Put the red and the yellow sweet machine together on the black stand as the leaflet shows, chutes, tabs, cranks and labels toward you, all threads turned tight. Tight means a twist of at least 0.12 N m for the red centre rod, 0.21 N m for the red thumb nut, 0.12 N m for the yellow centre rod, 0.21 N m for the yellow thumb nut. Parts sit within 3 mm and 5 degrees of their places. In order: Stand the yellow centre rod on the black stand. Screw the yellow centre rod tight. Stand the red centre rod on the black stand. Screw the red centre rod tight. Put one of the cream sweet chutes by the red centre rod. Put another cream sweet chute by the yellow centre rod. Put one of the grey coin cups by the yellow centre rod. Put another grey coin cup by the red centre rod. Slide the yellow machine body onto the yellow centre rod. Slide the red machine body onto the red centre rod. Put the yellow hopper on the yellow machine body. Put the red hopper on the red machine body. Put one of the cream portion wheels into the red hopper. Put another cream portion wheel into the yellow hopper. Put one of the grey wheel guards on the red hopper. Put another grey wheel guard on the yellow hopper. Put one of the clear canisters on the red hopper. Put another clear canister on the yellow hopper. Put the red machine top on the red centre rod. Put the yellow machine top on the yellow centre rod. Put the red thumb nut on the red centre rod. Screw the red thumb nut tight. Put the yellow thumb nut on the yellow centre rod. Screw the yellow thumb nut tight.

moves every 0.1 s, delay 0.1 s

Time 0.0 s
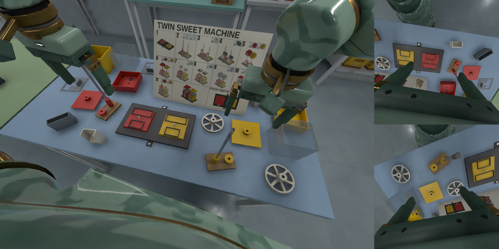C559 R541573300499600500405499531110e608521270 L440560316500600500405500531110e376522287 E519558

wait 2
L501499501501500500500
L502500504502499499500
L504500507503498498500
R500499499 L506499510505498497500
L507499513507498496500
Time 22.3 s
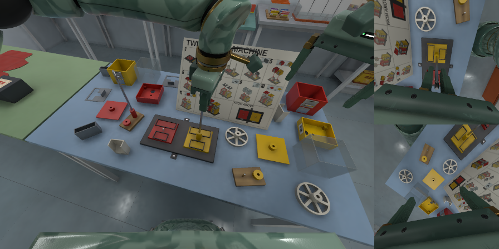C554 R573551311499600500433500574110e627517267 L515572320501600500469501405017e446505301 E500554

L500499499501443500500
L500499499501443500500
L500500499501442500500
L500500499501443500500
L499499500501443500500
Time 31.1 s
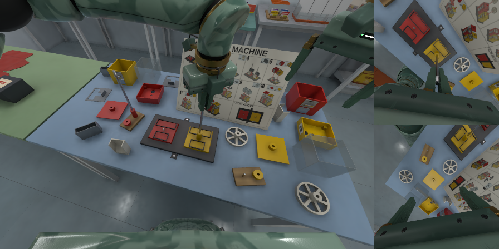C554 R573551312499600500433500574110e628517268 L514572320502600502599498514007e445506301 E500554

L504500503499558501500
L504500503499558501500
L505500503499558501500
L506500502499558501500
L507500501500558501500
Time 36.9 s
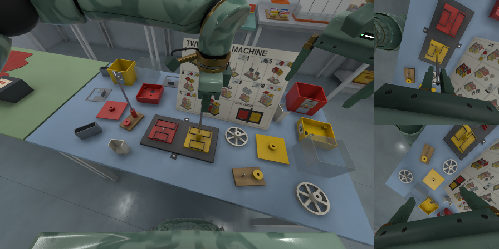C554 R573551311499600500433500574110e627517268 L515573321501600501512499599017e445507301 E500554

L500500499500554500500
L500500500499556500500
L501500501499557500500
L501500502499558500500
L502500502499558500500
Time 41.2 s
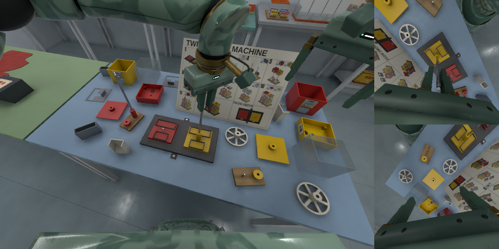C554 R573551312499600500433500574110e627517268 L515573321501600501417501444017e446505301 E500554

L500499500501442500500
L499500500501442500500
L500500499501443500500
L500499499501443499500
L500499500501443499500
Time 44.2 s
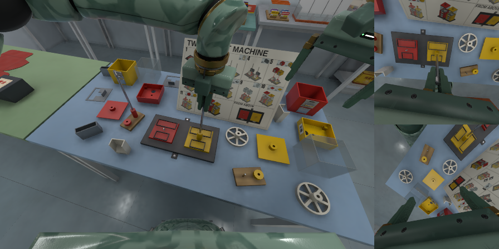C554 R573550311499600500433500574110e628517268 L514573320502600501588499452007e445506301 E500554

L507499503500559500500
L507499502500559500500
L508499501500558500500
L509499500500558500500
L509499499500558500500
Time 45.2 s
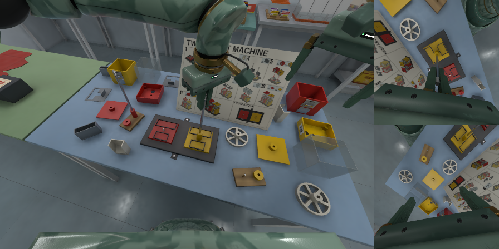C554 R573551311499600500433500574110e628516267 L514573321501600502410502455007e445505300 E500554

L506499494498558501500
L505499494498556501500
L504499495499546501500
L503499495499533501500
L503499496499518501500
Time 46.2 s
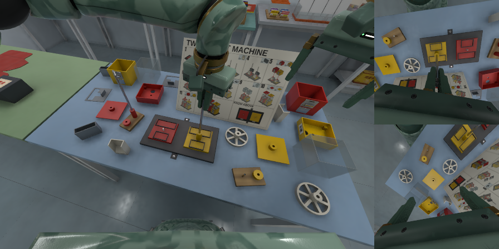C554 R573551311499600500433500574110e627517267 L514573321502600501418501557007e445505301 E500554

hold
L500499499
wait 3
L500499499500498500510
L501499498500486501500
L503499497500473501500
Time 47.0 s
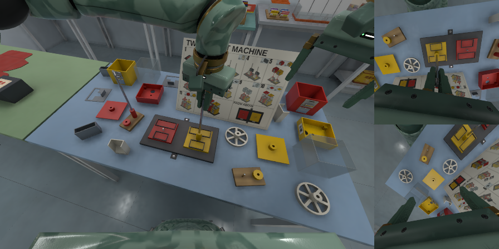C554 R573551311499600500433500574110e627517267 L514573321502600501416501554017e444505301 E500554

L502500498500463501500
L501500499500456500500
L500500499500454500500
L500500499501455500500
L500500499501463500500
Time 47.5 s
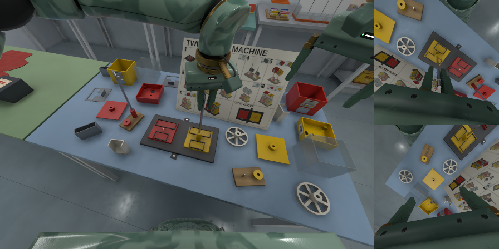C554 R573551311499600500433500574110e627517268 L515573321501600501404501473017e446505301 E500554

L500499499500474500483
L500499499500486500500
hold
hold
L502499501500503500500
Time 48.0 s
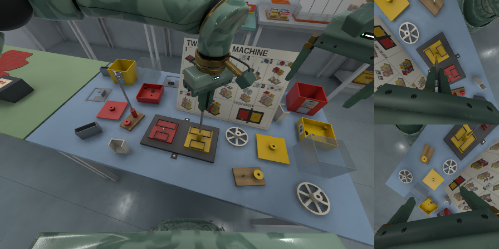C554 R573551311499600500433500574110e628517268 L514573320501600501414502449007e446505301 E500554

L502499501500513500500
L502499501500526501500
L503499501500536501500
L503499501500542501500
L503499502499544501500
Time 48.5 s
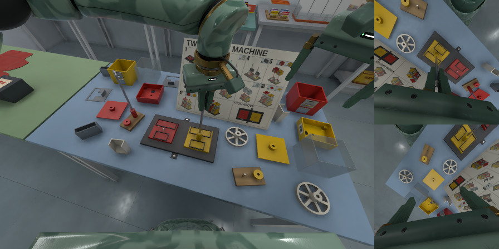C554 R573550311499600500433500574110e628517268 L514573320502600501401502488008e445505301 E500554

L504499502499544501500
L504499502500536501500
L505500502500526501500
L505500501500515500500
hold
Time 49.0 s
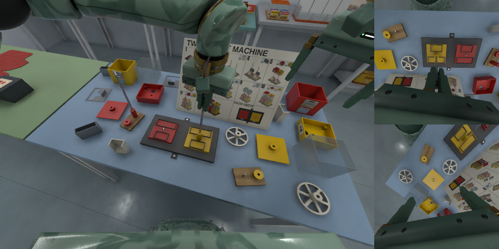C554 R573550311499600500433500574110e628517268 L514573320501600500412501547008e445505301 E500554

hold
hold
L502500500500500500500
hold
hold
L502500500
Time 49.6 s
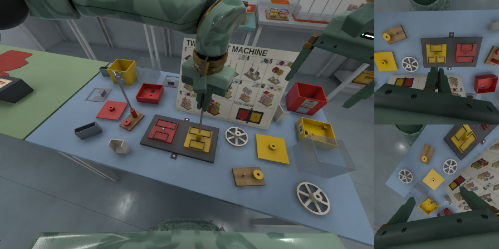C554 R573551311499600500433500574110e628517268 L513573320502600500412501548007e444505301 E500554

L501500500500500500500
hold
hold
hold
L500500500500500500500
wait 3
L503500500501490501510
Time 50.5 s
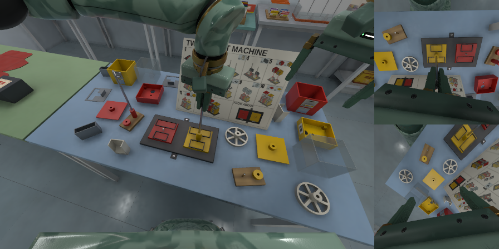C554 R573551311499600500433500574110e627517268 L513573320502600500412501548007e444505301 E500554

L505500500501477501500
L505500500501466500500
L502499500501460500500
L500499499501458500500
L500499499500459500500
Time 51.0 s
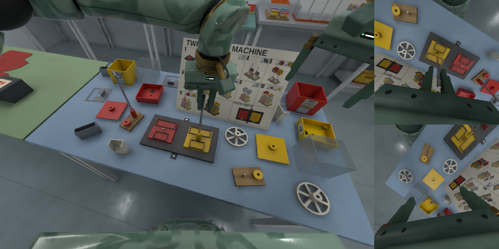C554 R573551311499600500433500574110e627517267 L515573320501600501400501495017e445505301 E500554

L500500499500466500500
L500500500500475500483
L500499500500487500500
L502499500501497499500
hold
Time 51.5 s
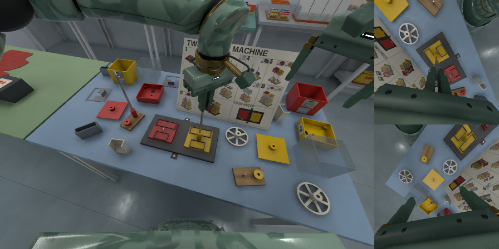C554 R573551311499600500433500574110e628517268 L514573320502600501413502450007e445506301 E500554

L502499501500503501500
L502499501500513501500
L502499501500526500500
L502499501500536500500
L503499501500542501500
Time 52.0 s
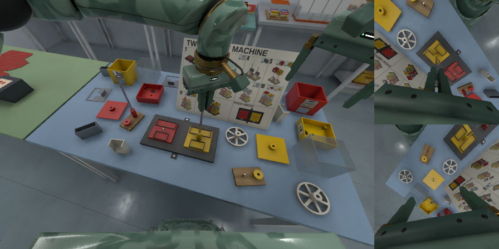C554 R573551311499600500433500574110e628517268 L514573320502600501404502474007e445506301 E500554

L503499502500544501500
L504499503500543501500
L504499502500536501500
L505499502500527501500
L505499501500515501500
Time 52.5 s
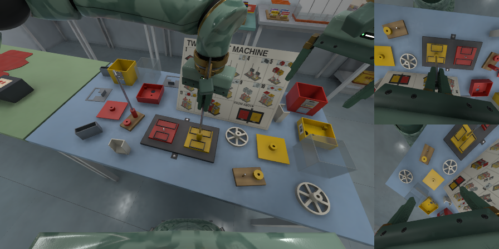C554 R573551311499600500433500574110e628517268 L514573320502600501409501542008e445505301 E500554

hold
hold
L502500500500500500500
hold
hold
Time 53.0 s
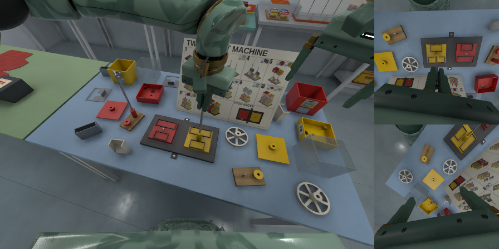C554 R573551311499600500433500574110e628517268 L513573320502600501413501549007e444505301 E500554

hold
L501500500500500500500
hold
hold
hold
L500500500500500500500
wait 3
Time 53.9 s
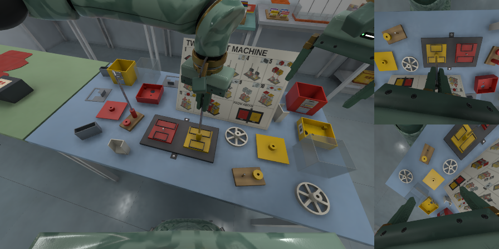C554 R573551311499600500433500574110e627517268 L513573320502600500412501548007e444505301 E500554

hold
L503499500500502500523
L505499500500502501537
L504498500495496504500
L501496499489488506500
L499494498482481507500
L499492497476475508500
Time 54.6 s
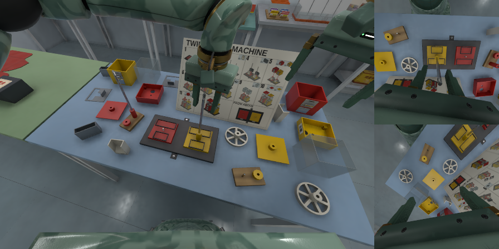C554 R573551311499600500433500574110e627517268 L514572320497600492409501542044e449506301 E500554

L501490497472471507500
L503489497471470504500
L504490498471469500500
L505496499472468497500
L504520499481467496500
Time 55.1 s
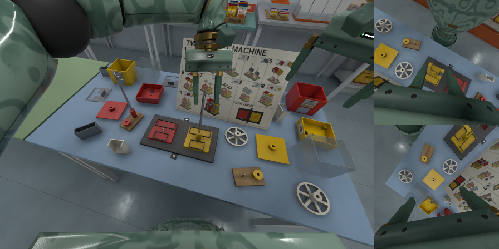C554 R573551311499600500433500574110e627517268 L515567319507582443401502489044e456516303 E500554

L503545499491466497500
L503556499497465498500
L503559499500466499500
L503558500501468499500e457534495
L502553500501470499500e466529493
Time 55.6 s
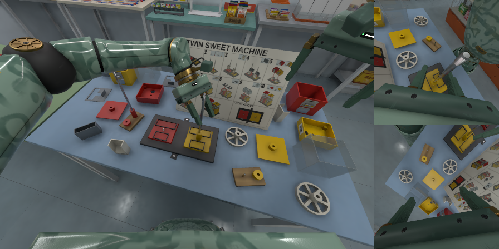C554 R573551311499600500433499574110e628517267 L517590320549569447426500432044e433537307 E500554

L501541500501477499500e476522494
L501527500501484499500
L500513501501491500500
L500504500
hold
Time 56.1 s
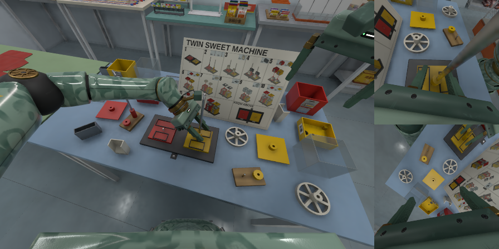C554 R573550311499600500433500574110e627516267 L518609320566569468456500410044e422547304 E500554

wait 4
L500500500
hold
hold
hold
L497503500500499500494
L494506500500498500500
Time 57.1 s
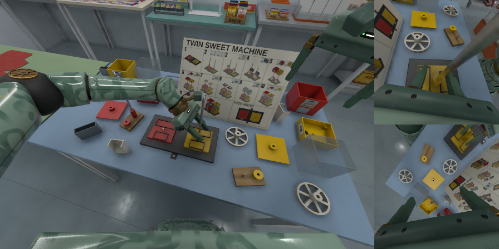C554 R573551311499600500433500574110e627516267 L518609321566569469457501410044e422547304 E500554

L494506500
L495505500501499500500
L497504500501499500500
L499503499
hold
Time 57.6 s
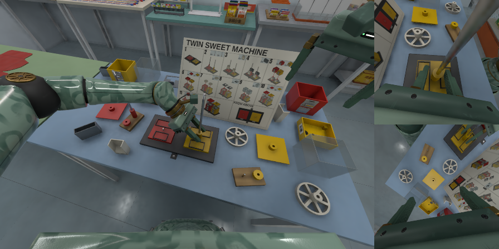C554 R573551311499600500433500574110e627516267 L515612321566569471459501409038e420549303 E500554

hold
L500499500500500500462
hold
hold
hold
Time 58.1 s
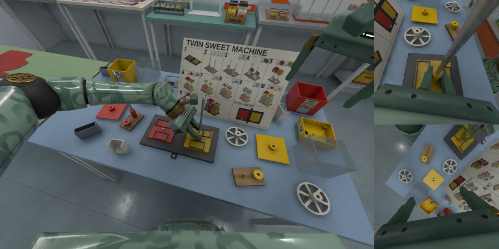C554 R573551311499600500433500574110e627517268 L515613321566569471459501409020e420549303 E500554

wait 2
L500499500500503500500
L500499499500506500500
L500499499500509500500
L500499499500511500500
L500499499500512500500
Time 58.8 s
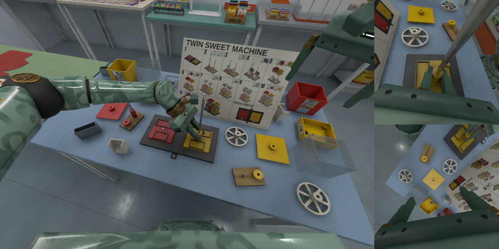C554 R573551311499600500433500574110e627516267 L515613320563569465450501413020e424550304 E500554

L500499500500511500500
L500499500500509500500
L500499500500507499500
hold
L500499501500502500500
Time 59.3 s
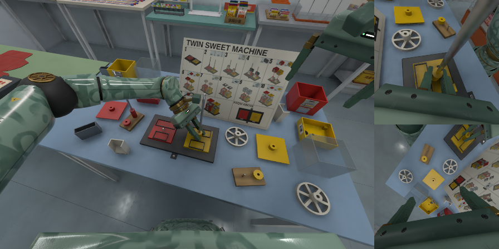C554 R573550311499600500433500574110e627516268 L515613320557569456438501422020e428550305 E500554

hold
hold
L500500500500500500500
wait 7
L500499500500500500522
L500497500
L498488501500498500500
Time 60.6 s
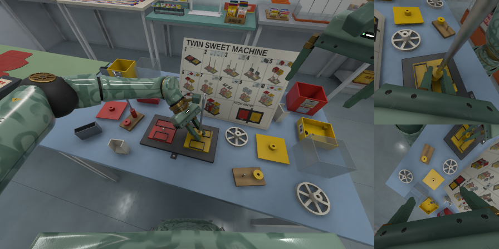C554 R573551311499600500433500574110e627516267 L515613320557569456438502422040e428550305 E500554

L494477502501494502500
L483468509503483506500
L472464516505470509496
L464465520505462511500
L461467521503459512496e466443481
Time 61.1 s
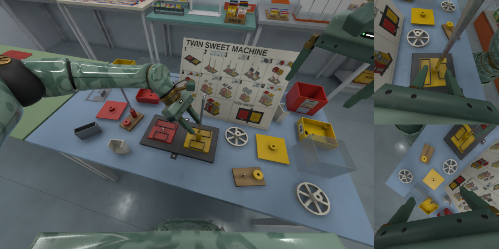C554 R573551311499600500433500574110e627516267 L506598325561577480467501406038e410532301 E500554

L459469522501458513500
L457469522499458514500
L456469520496458514500
L456469519494457514496
L455468519493457513500
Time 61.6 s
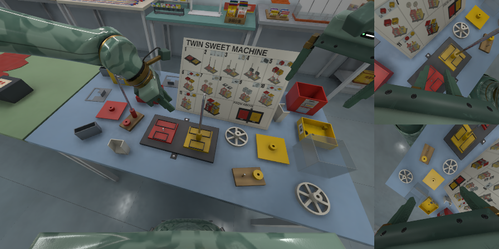C554 R573551311499600500433500574110e627517268 L483580336541589519543500410032e404503289 E500554

L455468518492457512500e504474486
L456468516490457510500e502486492
L457468515488458508496e505490496
L458467514487458506500e505494499
L459468512486458505500e507497502
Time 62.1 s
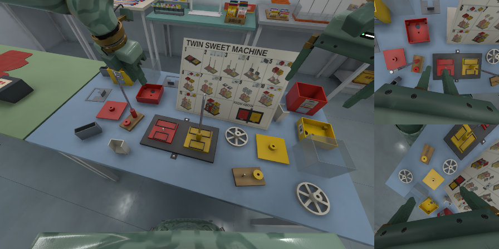C554 R573551311499600500433500574110e628517268 L459563345509598520594498467028e404494284 E500554

L462473511486460502500e508500505
L468482510488464500500e506505508
L479497507491475500500e503509508
L489510503495487500497
L496511500498495500497
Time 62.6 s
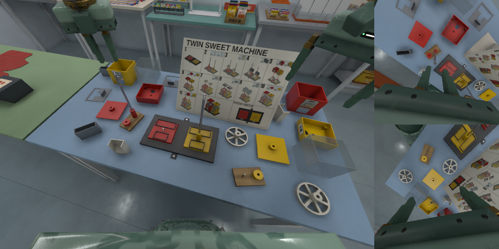C554 R573550311499600500433500574110e628517267 L442554350501600502596498527028e406497287 E500554

hold
hold
hold
hold
hold
L501508501
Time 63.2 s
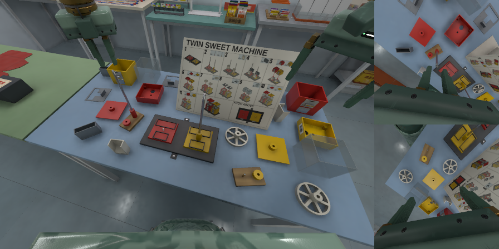C554 R573550311499600500433500574110e627516267 L441556350501600501596498529025e405498287 E500554

L501518501
L500524501
L500524500
L500524500
L501523499
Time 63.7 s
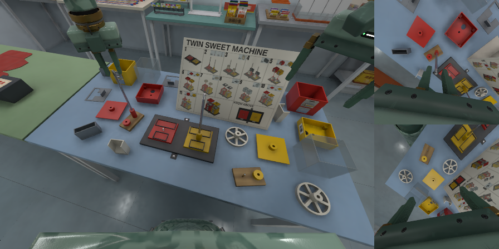C554 R573550311499600500433500574110e627516267 L442567351501600501596499530025e404503289 E500554

L500518499
L500512500
hold
L500501499
hold
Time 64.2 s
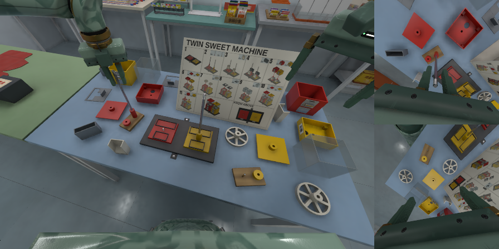C554 R573550311499600500433500574110e627516267 L442575351501600501595499530025e403506291 E500554

L500500500501500501475
L500500500
L500500499500500500500
hold
hold
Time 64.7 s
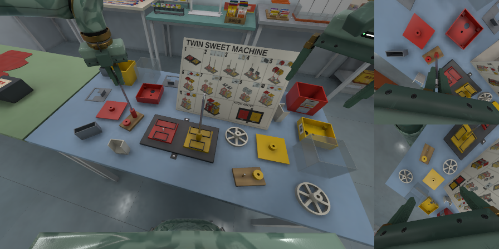C554 R573550311499600500433500574110e627516267 L442575351500600502596499530007e403506291 E500554

hold
L500491500
L500483500
L500479499
L500478499
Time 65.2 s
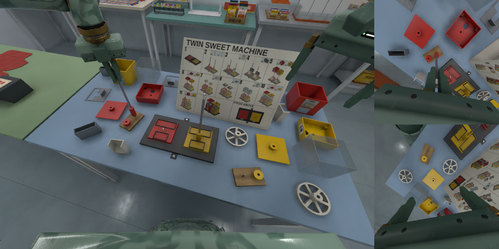C554 R573550311499600500433500574110e627516267 L442570351501600501596499530007e404504290 E500554

L503477498500497500500
L509476494500492500500
L525480485500480501500
L540486476500467501500
L550492470500459500500e517486500
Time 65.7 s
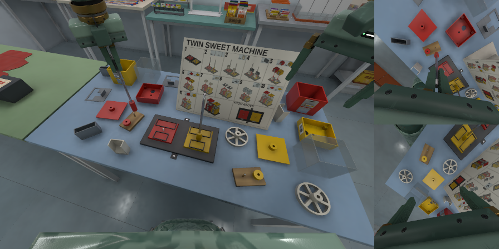C554 R573550311499600500433500574110e628516267 L450559347500600501587499550007e406498288 E500554

L553498468500456499500
L551506469500458500500
L545513473500463500500
L529520483499476499500
L513522492499490499500
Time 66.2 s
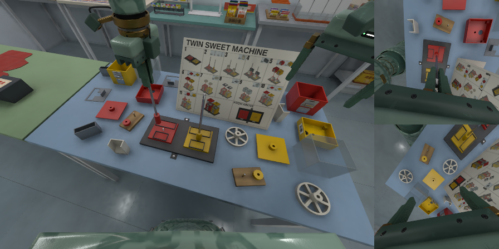C554 R573550311499600500433500574110e627516267 L476562332500600501531499595007e416494290 E500554

L503514498
L500504499
hold
hold
hold
